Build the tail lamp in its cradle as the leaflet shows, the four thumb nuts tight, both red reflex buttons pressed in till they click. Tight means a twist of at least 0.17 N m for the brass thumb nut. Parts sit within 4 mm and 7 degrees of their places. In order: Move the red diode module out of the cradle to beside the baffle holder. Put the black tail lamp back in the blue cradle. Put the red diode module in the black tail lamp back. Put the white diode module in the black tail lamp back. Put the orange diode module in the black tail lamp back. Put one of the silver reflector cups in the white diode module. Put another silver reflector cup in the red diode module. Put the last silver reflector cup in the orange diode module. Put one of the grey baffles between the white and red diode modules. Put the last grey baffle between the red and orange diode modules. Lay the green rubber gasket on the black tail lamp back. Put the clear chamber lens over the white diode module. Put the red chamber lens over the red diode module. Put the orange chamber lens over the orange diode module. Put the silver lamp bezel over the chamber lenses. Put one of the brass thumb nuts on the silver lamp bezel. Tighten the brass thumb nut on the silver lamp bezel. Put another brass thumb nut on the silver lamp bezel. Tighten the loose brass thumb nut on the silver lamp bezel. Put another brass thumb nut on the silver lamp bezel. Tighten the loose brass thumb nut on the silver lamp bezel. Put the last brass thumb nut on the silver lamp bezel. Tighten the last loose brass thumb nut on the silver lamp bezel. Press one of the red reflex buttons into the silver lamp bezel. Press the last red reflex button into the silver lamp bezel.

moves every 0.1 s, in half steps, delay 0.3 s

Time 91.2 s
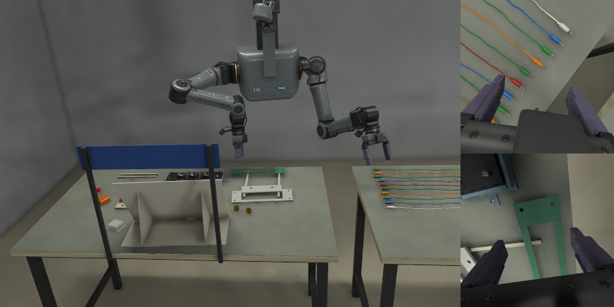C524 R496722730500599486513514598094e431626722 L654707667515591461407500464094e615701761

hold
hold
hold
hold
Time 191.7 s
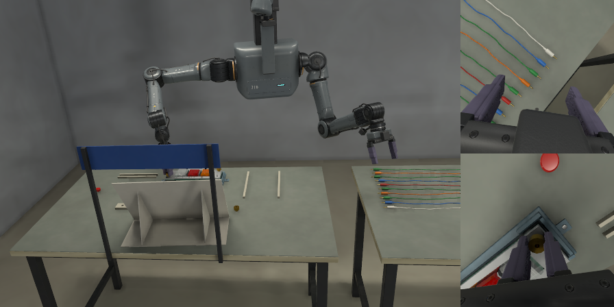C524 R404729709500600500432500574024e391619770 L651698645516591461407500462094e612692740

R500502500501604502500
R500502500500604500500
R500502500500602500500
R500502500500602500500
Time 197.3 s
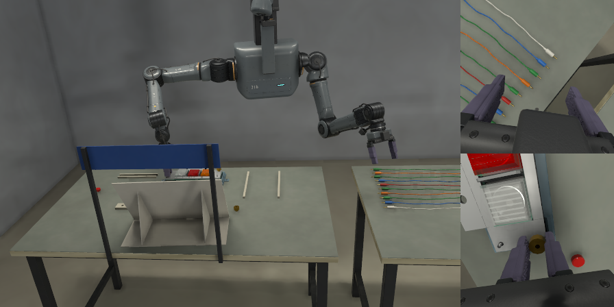C524 R404729709500600501480501402023e391617768 L651698645516591461407500462094e612692740

R500500500501608502504
R500500500501608502500
R501500502500608500500
R501500502500608500500e502504504
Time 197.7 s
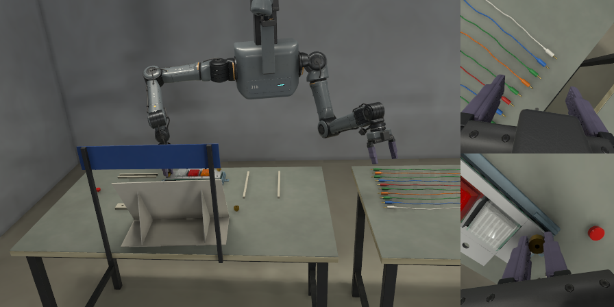C524 R404729709500600500418501443023e391617768 L651698645516591461407500462094e612692740

R501500502500608500500
R501500502500608500500
R501500502501608502500
R501502502501608502500
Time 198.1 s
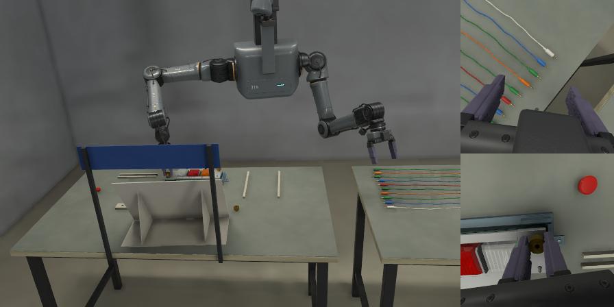C524 R404729709500600500402500522023e391617769 L651698645516591461407500462094e612692740

R501500502500608500500e502504504
R501500502500608500500
R501500502500608500500
R500500500500610500500
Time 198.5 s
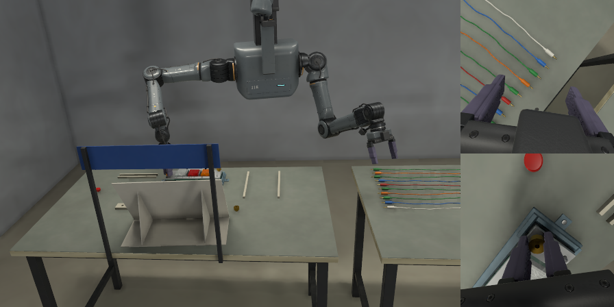C524 R404729709500600500450500587023e391618769 L651698645516591461407500462094e612692740

R500500500500608500500
R500500500500608500500
R500500500500608500500e501506502 Le500498500
R500500500500608500500
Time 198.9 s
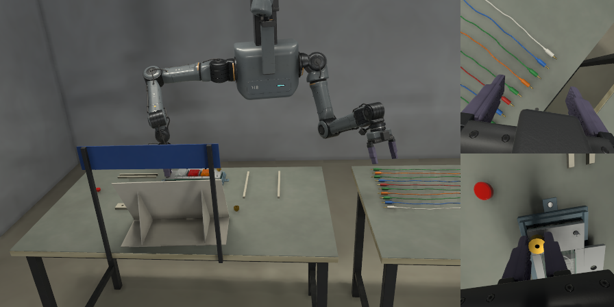C524 R404729709500600500531500595023e391618769 L651698645516591461407500462094e612692740

R500500500500608500500
R500500500500608500500
R500500500500608500500
R500500500500608500500
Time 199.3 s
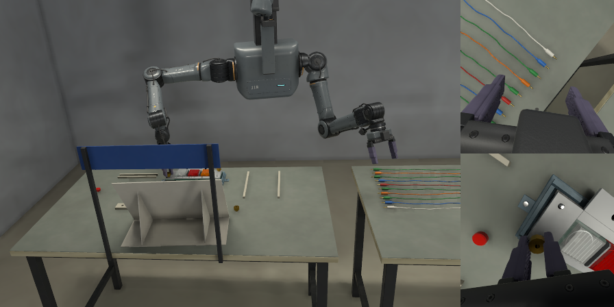C524 R404729709500600500591500541023e391618769 L651698645516591461407500462094e612692740

R500500500500610500500e502506504
R500500500500608500500
R500500500500604500515
R500500500500578500508
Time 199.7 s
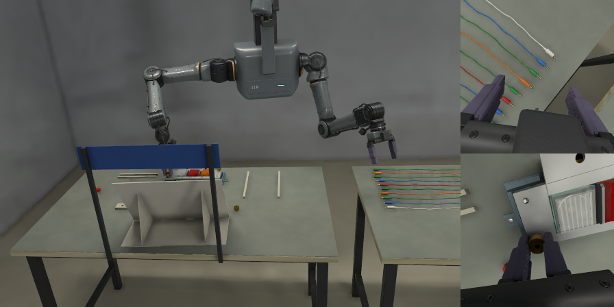C524 R404729709500600500592500460023e391618769 L651698645516591461407500462094e612692740

R500500500500548500500
R500500500500522500500
R500500500500506500500
R500500500
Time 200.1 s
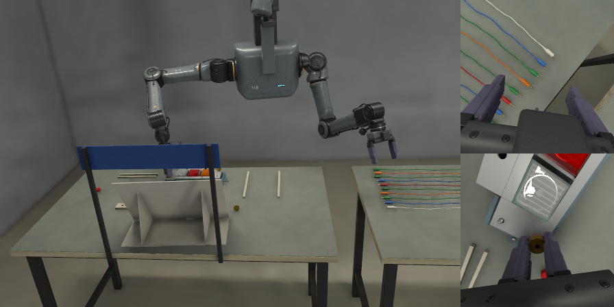C524 R404729709500600500547500412023e391619769 L651698645516591461407500462094e612692739

hold
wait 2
R500500500500474500500
R500500500500444500500
R500500500500418500500
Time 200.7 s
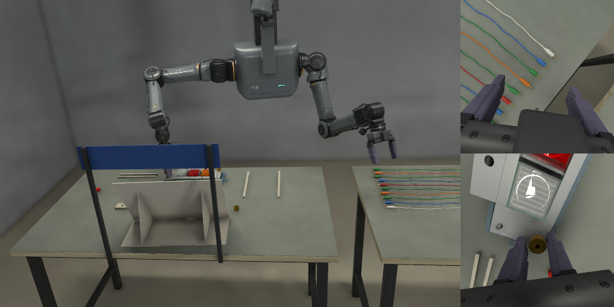C524 R404729709500600500542500409031e391619769 L651698645516591461407500462094e612692739

R500500500500400500500
R500500500500394500500e503502501
R500500500500392500500
R500500500500392500500
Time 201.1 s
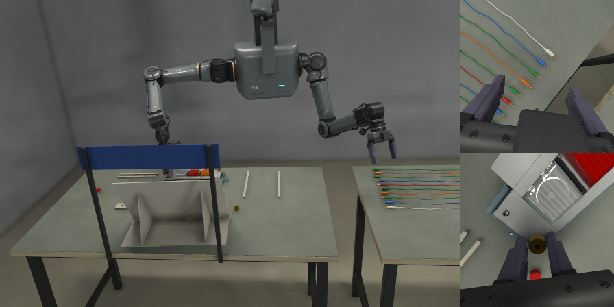C524 R404729709500600500585500448031e391618769 L651698645516591461407500462094e612692739

R500502500500392500500
R500500500500392500500
R500500500500392500500
R500500500500392500500e501504502 Le500498500
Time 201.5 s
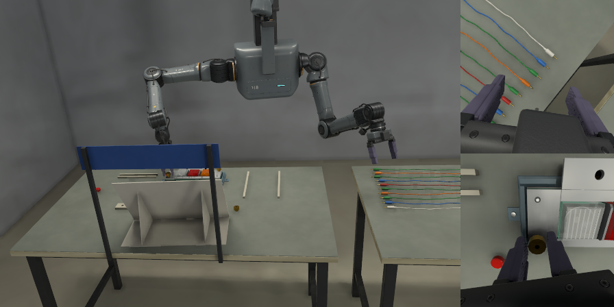C524 R404729709500600500596500528031e391618769 L651698645516591461407500462094e612692739

R500500500500392500500
R499498498500392500500
R498500501500392500500
R500500500500390500500
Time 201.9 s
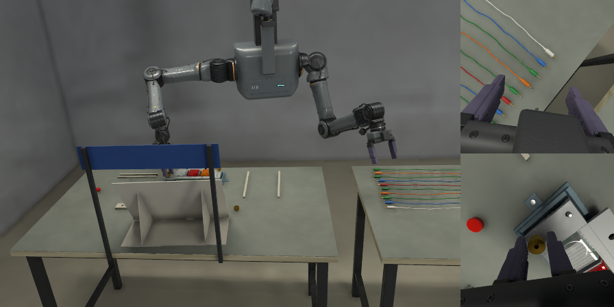C524 R404729709500600500544500590031e391618769 L651698645516591461407500462094e612692740

R500500500500392500500
R500500500500392500500
R500500500500392500500
R500500500499392498500e502502504
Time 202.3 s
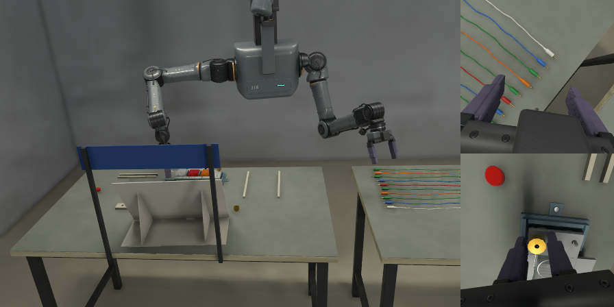C524 R404729709500600501463499593031e391617768 L651698645516591461407500462094e612692740

R500500500499392498500
R500500500500392500500
R501500502500392500500
R500500500500392500500
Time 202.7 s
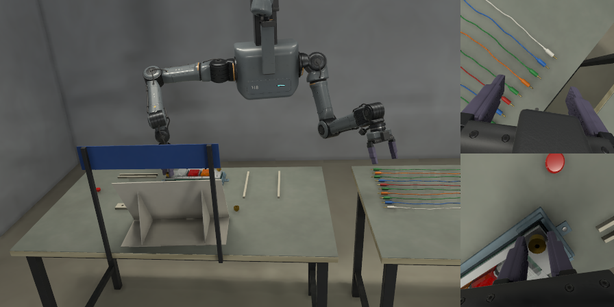C524 R404729709500600500406500535031e391618768 L651698645516591461407500462094e612692739

R500500500500392500500
R500500500500392500500
R500500500500392500500e500504504 Le500498500
R500500500500392500500
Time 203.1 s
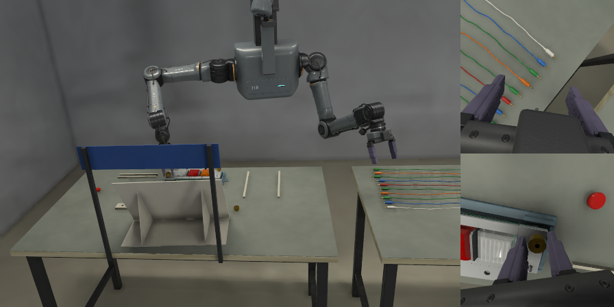C524 R404729709500600500411500454031e391617768 L651698645516591461407500462094e612692739

R499500498499398498485
R501500502502422499500
R500500500500456500500
R500500500500504500500
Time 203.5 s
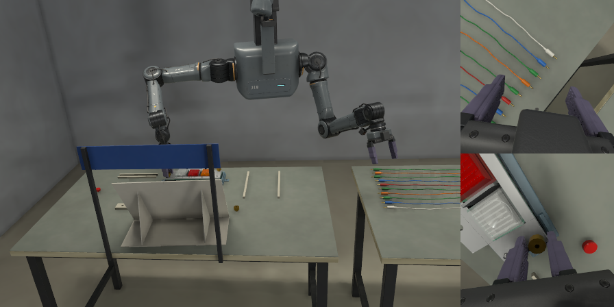C524 R404729709500600500472500404031e391617768 L651698645516591461407500462094e612692740

R498500501500548500500
R500500500500580500500
R500500500500600500500
R500500500500606500500
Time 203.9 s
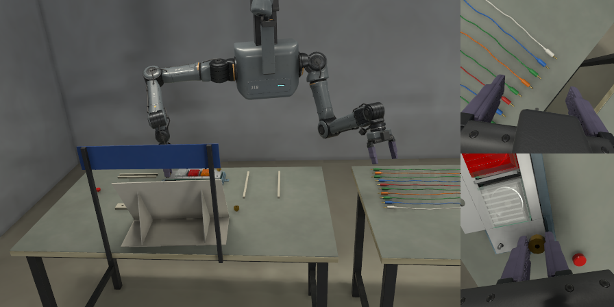C524 R404729709500600500474500404024e391617768 L651698645516591461407500462094e612692740

R500500500500606500500
R500500500500608500500e500506504 Le500498500
R500500500500608500500
R500500500500608500500
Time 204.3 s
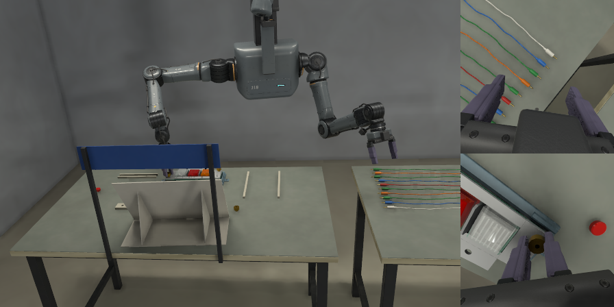C524 R404729709500600500413500451024e391617768 L651698645516591461407500462094e612692740

R501500502501608502500
R501500502501608502500
R500500500500608500500
R500500500500608500500
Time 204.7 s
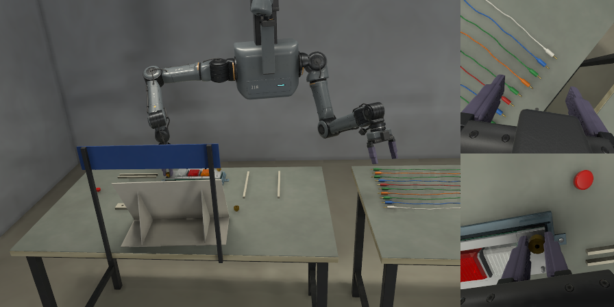C524 R404729709500600500405500531024e391617768 L651698645516591461407500462094e612692740

R500500500500608500500e501504502
R500500500500608500500
R500500500500608500500
R500500500500608500500
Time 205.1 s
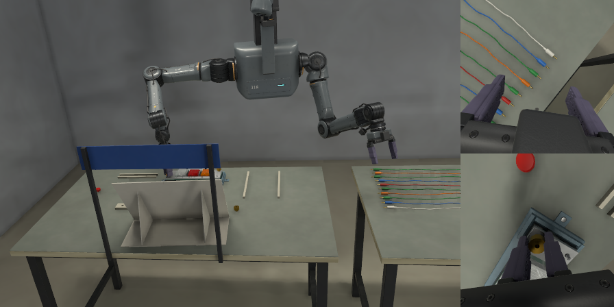C524 R404729709500600500459500591024e391618768 L651698645516591461407500462094e612692740

R500500500500610500500
R500500500500608500500
R500500500500608500500e500506504 Le500498500
R500500500500608500500
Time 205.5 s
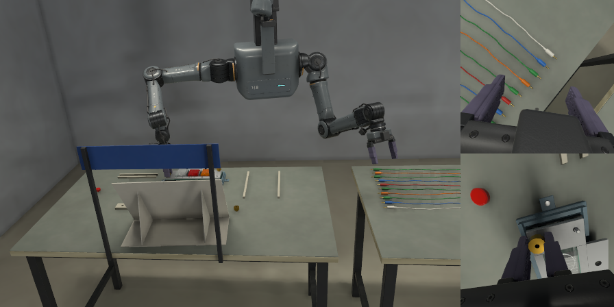C524 R404729709500600500540500591024e391618768 L651698645516591461407500462094e612692739

R500500500500608500500
R501500502500608500500
R500500500500608500500
R500500500500608500500
